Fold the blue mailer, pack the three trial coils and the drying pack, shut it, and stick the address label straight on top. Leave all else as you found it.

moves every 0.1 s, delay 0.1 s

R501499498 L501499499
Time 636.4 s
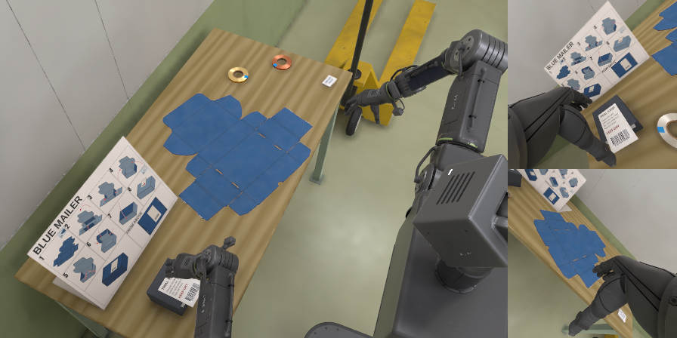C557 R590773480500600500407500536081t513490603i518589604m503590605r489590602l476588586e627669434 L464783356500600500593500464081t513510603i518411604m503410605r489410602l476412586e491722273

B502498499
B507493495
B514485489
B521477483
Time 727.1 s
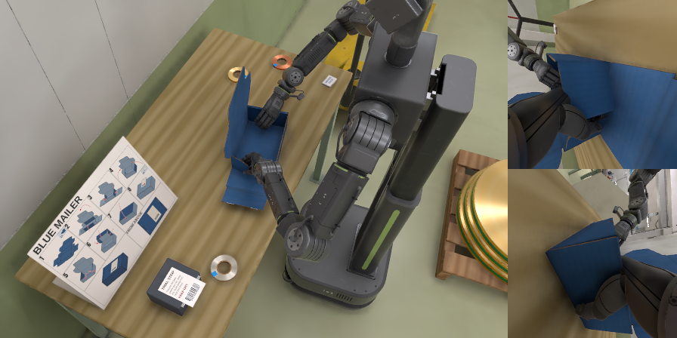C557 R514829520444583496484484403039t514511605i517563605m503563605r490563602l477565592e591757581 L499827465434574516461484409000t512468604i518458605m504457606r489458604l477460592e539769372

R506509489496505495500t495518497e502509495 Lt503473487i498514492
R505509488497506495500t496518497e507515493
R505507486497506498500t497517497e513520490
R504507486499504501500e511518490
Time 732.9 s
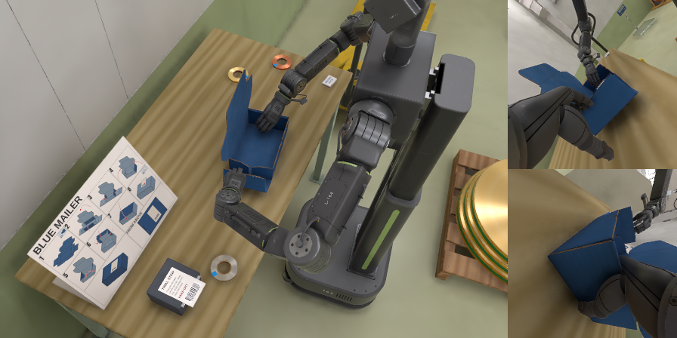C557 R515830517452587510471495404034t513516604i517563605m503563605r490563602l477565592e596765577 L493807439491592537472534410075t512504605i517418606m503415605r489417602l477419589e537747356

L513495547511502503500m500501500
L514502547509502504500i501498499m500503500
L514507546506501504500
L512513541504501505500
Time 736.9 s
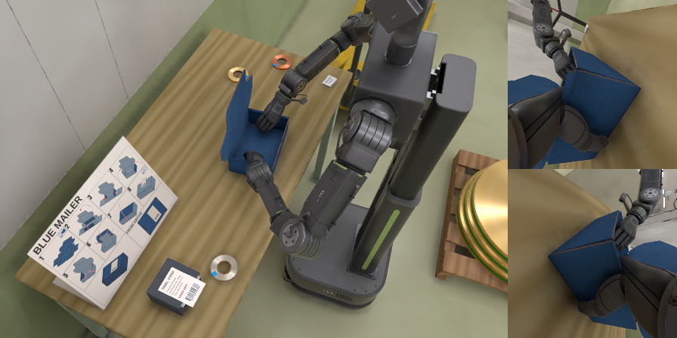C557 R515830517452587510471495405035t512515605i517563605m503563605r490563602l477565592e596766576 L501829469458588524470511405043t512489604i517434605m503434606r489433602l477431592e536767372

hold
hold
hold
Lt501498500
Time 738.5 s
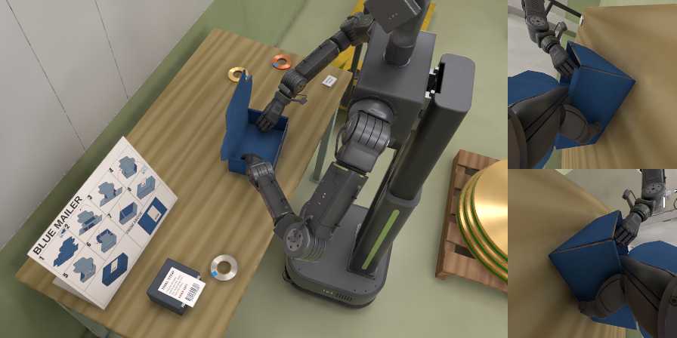C557 R515830517452587511471496405034t513516604i517563605m503563605r490563602l477565592e597766576 L499827464453587515474503403004t514467602i515451603m503450603r489447602l477446592e539767370

L500506500502501500500t500488495i502507498m500505498r501504499
L501508502t499494498i501504499m501503499l500501500
L501510502t499498500i501501500m500501500
R501505501 L501510501501501500500t499500500i501499500r500501500
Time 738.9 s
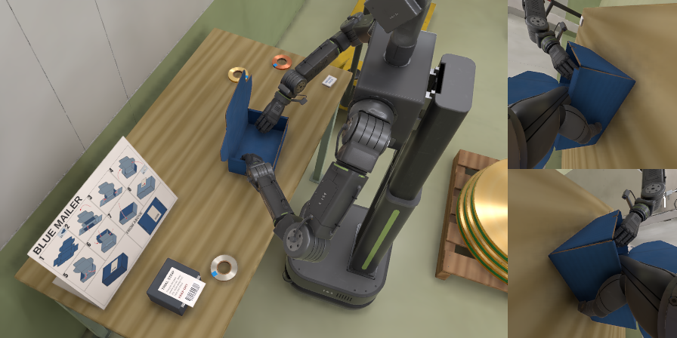C557 R515830517452587511470496405034t512516605i517563605m503563605r490563602l477565592e596766576 L499828464453587516474504403006t513469603i517452604m504451603r490450602l477449592e539768370

Rt501501499 Lt501499500m500498501l500501500
L500509500t501499500i500497501
Lt501500500m500498501
Lt501500500i500498501
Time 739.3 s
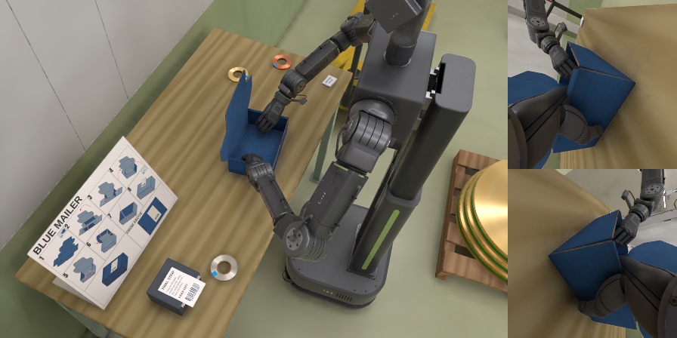C557 R515830517452587511470496405034t513516604i517563605m503563605r490563602l477565592e596766576 L500828465454587516474504404011t512473604i518449604m504449604r490450602l477450592e538768371

Lt501500500
Lt501500500i500499500m500499500
Lt501500500i500499500
Rt500499500 L500507499t501501500i500498500m500498500r500499500l500498500
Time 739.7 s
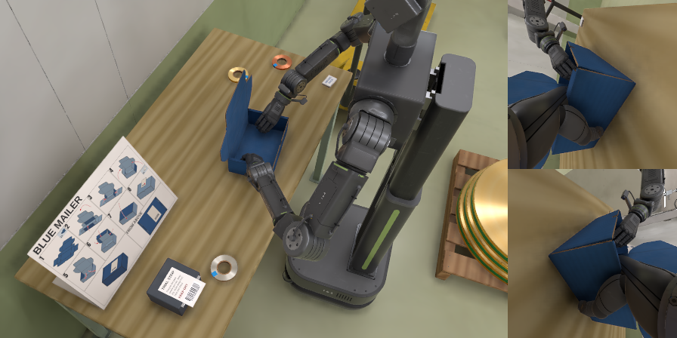C557 R515830517452587511470496405034t513517604i517563605m503563605r490563602l477565592e596766576 L500828465454587516474504404014t512474604i518448605m503448605r490450603l477450592e538768371

Rt499499500 L500509501502501501500t500505500i500494500m500494500r500495500l500492500
L500510502503502501500t500508500i500491500m500491500r500490500l498488500
L500511503504502501500t500508500i500492500m500491500r500492500l499488500
L501511504504502501500r500492499l500492500
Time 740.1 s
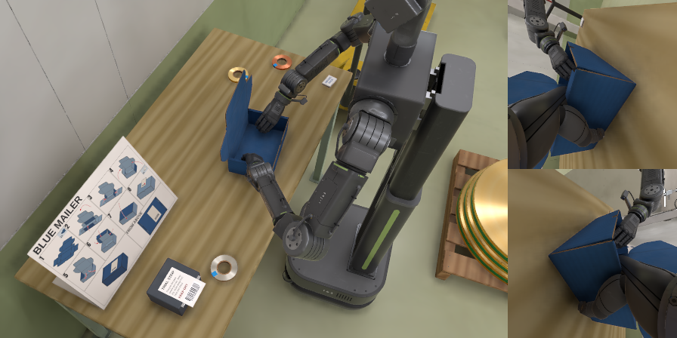C557 R515830517452587511470496405034t513516604i517563605m503563605r490563602l477565592e596766576 L500829466455587517473505404024t512479604i518442605m503443605r489445603l476443592e538768371

L501512504503502501500
L500511503503502502500r500497500
Rt500500501 L500510501
hold
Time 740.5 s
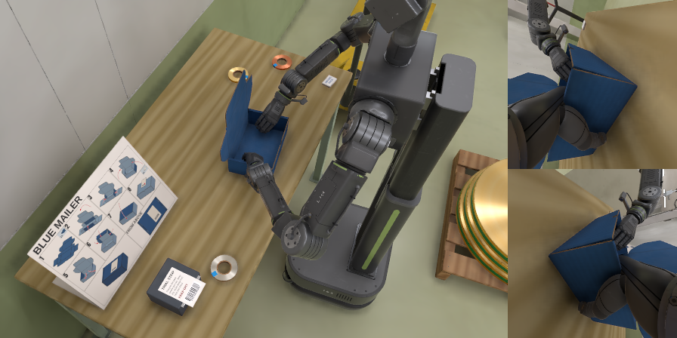C557 R515830517452587511470496405034t512516604i517563605m503563605r490563602l477565592e596766576 L501830467456587521472508405035t512485604i518438605m503437605r489437602l477435592e537768372

Lt500499500
Rt500501500
hold
Lt501498500
Rr500501500 Lt501500500i500498500m500498500r500498500l500498500
Rt501494499i500506500m500506500r500506500l500506500 Lt501506500i500492500m500493500r500493500l500492500
R500504501t501487499i500512500m500512500r500512500l501509500 L499509499t501512500i500489500m500489500r500489500l500489499
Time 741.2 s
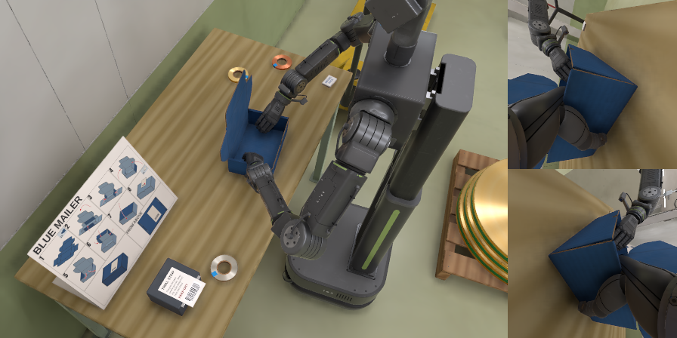C557 R515830517452587511470496405037t512515605i518564605m503564605r490565602l477567592e596766576 L501830467456587521471508405039t513486604i518435605m503435605r489434602l476432592e537768372

R500503501t501481499i500514500m500514500r500514500l501511498 L499508499t500513500i500491500
R500502501t500483499 L499506499501500502500t500511500
R500489502497499496500t500488499l500505498 L499494499500500497500
R500470502493499489500t500494499 L499478499499501490500
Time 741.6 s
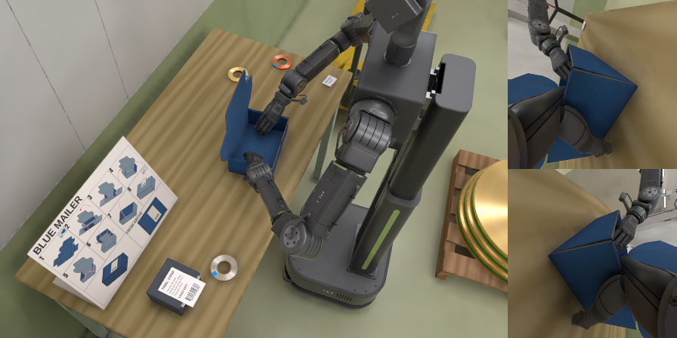C557 R515830517452587511470496405068t513496604i518577605m503577605r490578602l478575592e596766576 L501830467456588521471508405061t513499604i518426605m503426605r489426602l477424591e537768372

R499452502489499483500t500502500 L499460500498501484500t499500500
R501442501487499479500t499506501 L500447500497501480500t500495500i500504500m500502500r500502500l500502501
R511444508487505479500t499507501 L503445494497498479500t500482500i500509500m500505500r500499500l500499500
R525452520489514480500 L503446485497495479500t501470497i499515499m500508499r500499500
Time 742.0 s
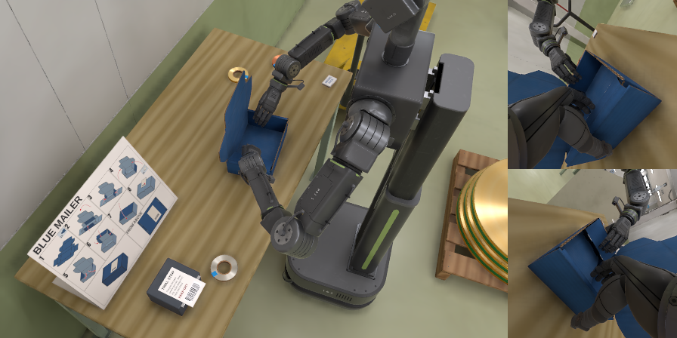C557 R515815518470595500469491405068t513497604i518578605m503578605r490578602l477578591e592757581 L500817467473595518473510404059t513498604i518428605m503427605r489426602l477424591e531762371

R539468533492526483500 L505457468499488482500t499500500i500496500m500498500l500499500
R548483542495534487500t500501500 L508471451500480486500t500510500
R554494547498539489500 L510483437501474489500
R556499548499540491500 L510490431501472491500t500507500
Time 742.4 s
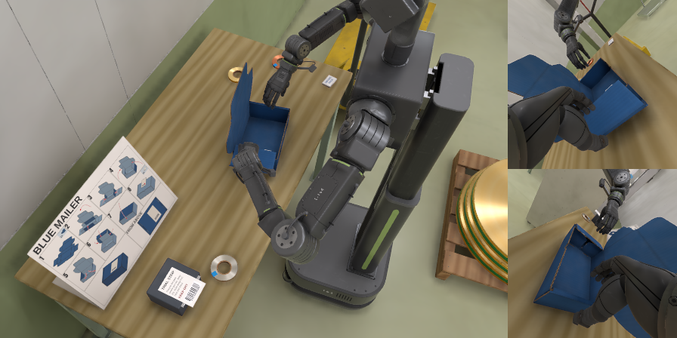C557 R531805531489599498436492423064t512501604i518578605m503578605r490578602l477578591e608743590 L503803453491599514495514401054t513493605i518427605m503426605r489425602l477423591e533746358

R557502549499540492500 L509492430501471492500
R557505551499540493500 L508493431501472493500
R558509553499540494500 L507494447500478495500
R559512554499539495500 L504496470
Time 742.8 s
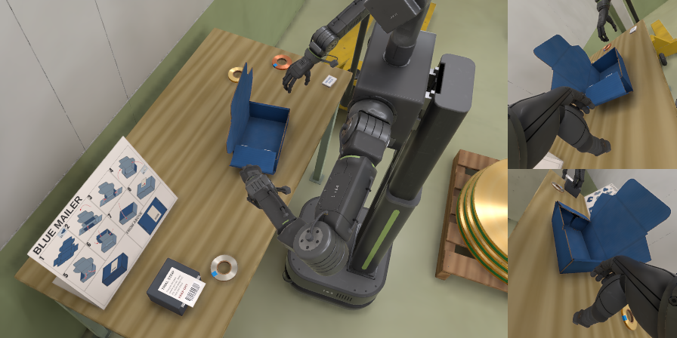C557 R548806546497600500410497456064t512501604i518578605m503578605r490578602l477578590e623729592 L506801432495599514525514404058t513496605i518426605m503426605r489425602l477424591e541727348

R560515554500537497500
R560516553500536499500
R557517550500534500500e529479487
R552516545500531500500 L501500499500500500500
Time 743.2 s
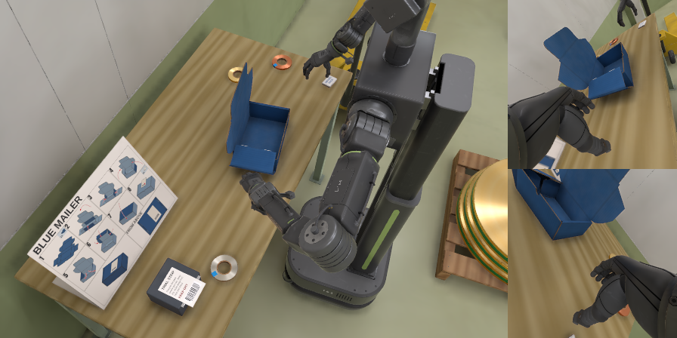C557 R568811565500600500400500498064t512501604i518578605m503578605r490578602l477578590e633712589 L506800427495599513532514406058t513496605i518426605m503426605r489425602l477424591e543717347

R541513536500524500500
R529509525500517500500
R516505515500510500500
hold
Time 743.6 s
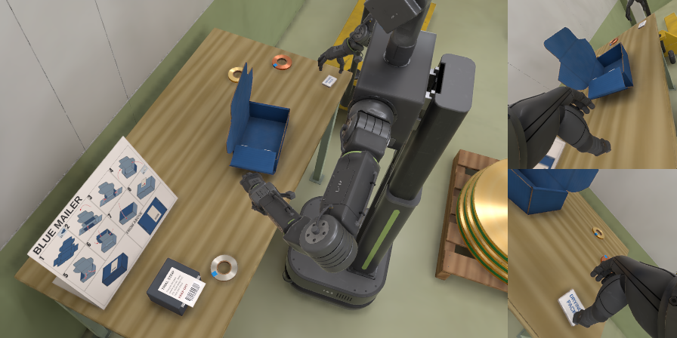C557 R582815577500600499404500527064t512501604i518578605m503578605r490578602l477578590e642708585 L507800427495599513532514406058t513496605i518426605m503426605r489425602l477424591e543717347

hold
hold
R501500499
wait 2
L501501499
hold
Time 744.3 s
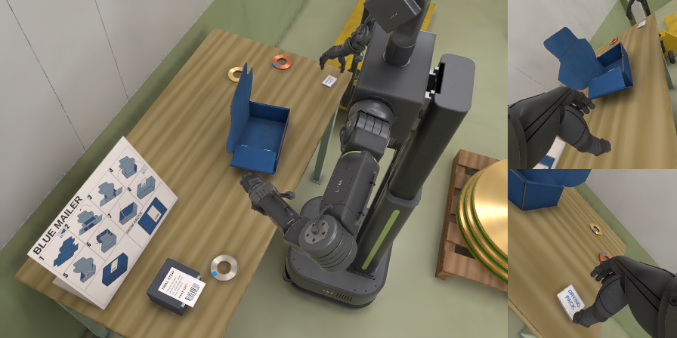C557 R582815578500600500404500528064t512501604i518578605m503578605r490578602l477578590e642708585 L506800427495599513532514406058t513496605i518426605m503426605r489425602l477424591e543717347

hold
L501500500
hold
hold
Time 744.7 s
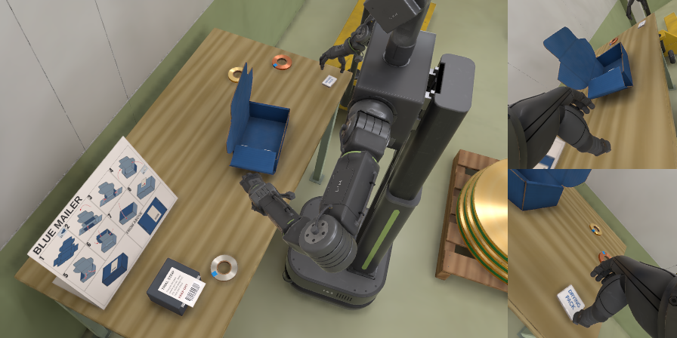C557 R582815578500600500404500528064t512501604i518578605m503578605r490578602l477578590e642708585 L506801427495599513532514406058t513496605i518426605m503426605r489425602l477424591e543717347

R482497483500489500500 L500502507504505501500t500501500i500499500m500498500r500499500l500499500
R464494465500477500500 L499505514509509503500
R448491451500468500500 L498508519512512505500i500499500
R444490447500466500500 L496509520513513506500
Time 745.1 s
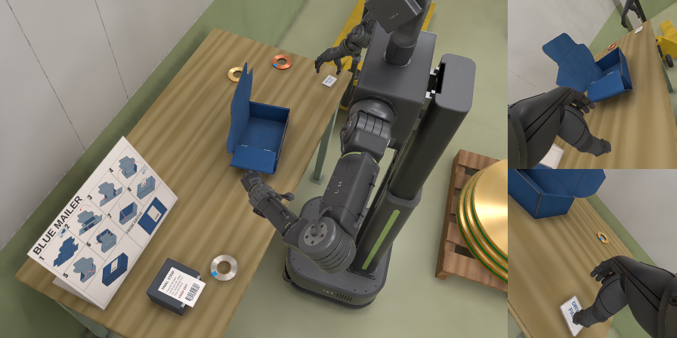C557 R573814569500600500400500508064t512501604i518578605m503578605r490578602l477578590e637711588 L506802431494598521524521405060t512497605i518425605m503424605r489424602l477423591e542722347

R444490447500465500500 L497509521513514506500
R445490447500465501500 L497507522514514506500
R445489447500465501500 L498507522514514506500e497534508
R445489447500465501500 L498507522514513506500
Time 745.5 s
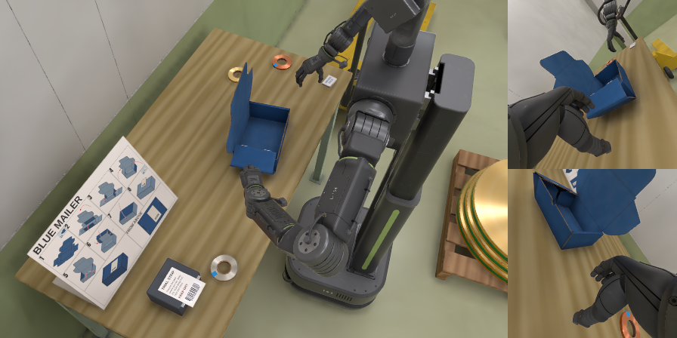C557 R554811551501600501405501468064t512501604i518578605m503578605r490578602l477578590e627724591 L505805439493593537506537407060t512497605i518425605m503424605r489424602l477423591e541733349

R445488446499464500500 L498508522514513506500
R446489446499464500500e441550496 L497508522513513506500
R446489446499464500500 L497508521513513506500
R446490447500465501500 L498508521513513506500
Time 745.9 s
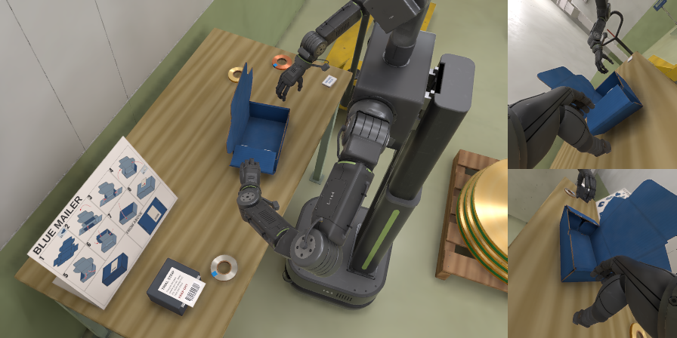C557 R537808535501600500423501436064t512501604i518578605m503578605r490578602l477578590e615739591 L504807446493586550491549414060t512497605i518425605m503424605r489424602l477423591e541743352

R446492447500465501500 L499510523513513506500e502543523
R449496450500467501500 L500511524511512506500
R461515461500475501500 L501513524508509504500
R475535475500484501500 L503513522505505502500
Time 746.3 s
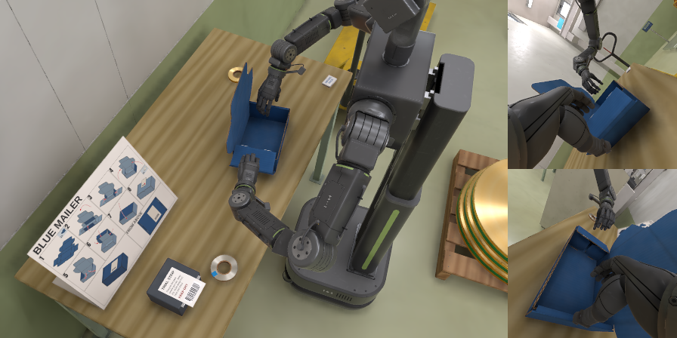C557 R519806518501600500454501411064t512501604i518578605m503578605r490578602l477578590e589751584 L503810454496578563475560424060t512497605i518425605m503424605r489424602l477423591e541757360

R490551488 L505512520
R498556496500497501500 L506510518
R502549500 L505507512
R502539501
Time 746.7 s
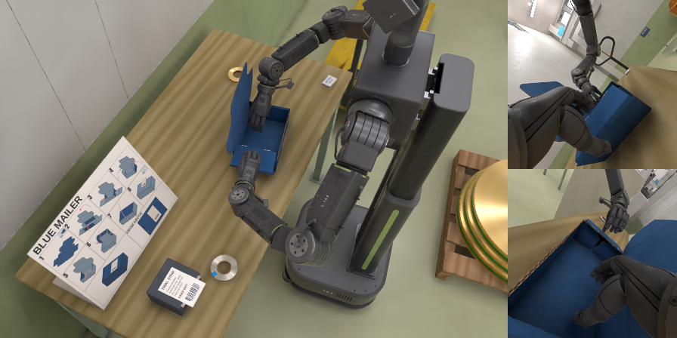C557 R514824513500600500464500407064t512501604i518578605m503578605r490578602l477578590e579761575 L504815462497576565472562427060t512497605i518425605m503424605r489424602l477423591e541765366

R502528501 L501501502
R501521501
R502513500
hold
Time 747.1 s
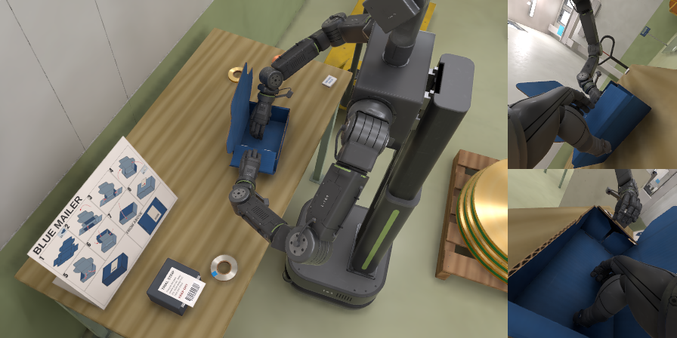C557 R514831513500600500464500407064t512501604i518578605m503577604r490578602l477578590e579763573 L504815462497576565472562427060t512497605i518425605m503424605r489424602l477423591e540765367

R502506501
hold
Rm500502501
hold
Rt501500500i501501500
hold
Rt501500501m500503502 L500499501
Rm500503502
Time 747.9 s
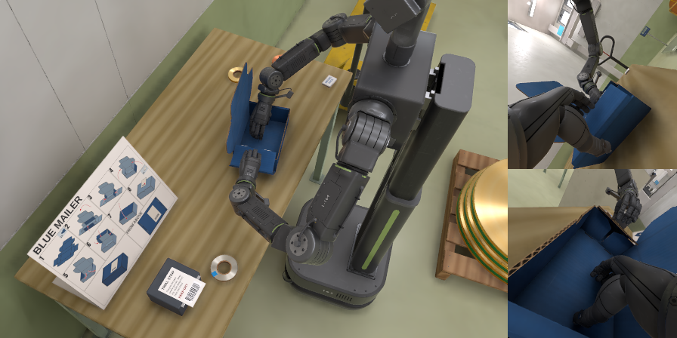C557 R514831513499600500464499407064t512501604i518577605m503577605r490578602l477578590e579764572 L504815462497576565472562427060t512497605i518425605m503424605r489424602l477423591e540765367

Ri500501500
hold
Rm500504502
hold
Rt500499500i500499500m500503501 L501500503
Rt500505500i500495500m500500501 L503501507500501501500
Rt500512500i500492500m500498500 L504500512497500501500
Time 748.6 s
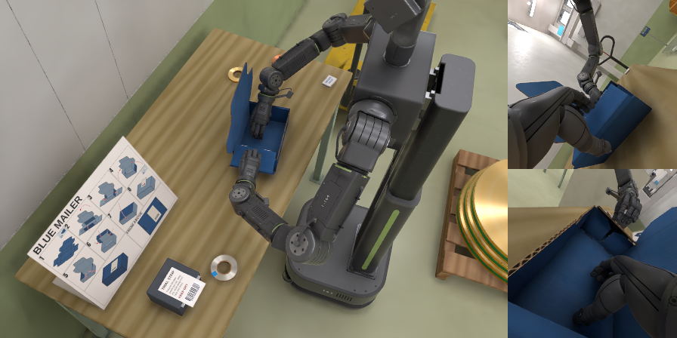C557 R514831513499600500464499407064t513501605i518578605m504577605r490578602l477579590e579764572 L504815462497576565472562427060t512497605i518425605m503424605r489424602l477423591e540765367

Rt501515500i500492501m500497500 L504499515492499500500
Rt500512500i500496500m500498500 L503497518487498499500
Rt500508500i500499500 L503497519484497499500
R502507501t500504500i499500500m500500501 L504497519483497501500
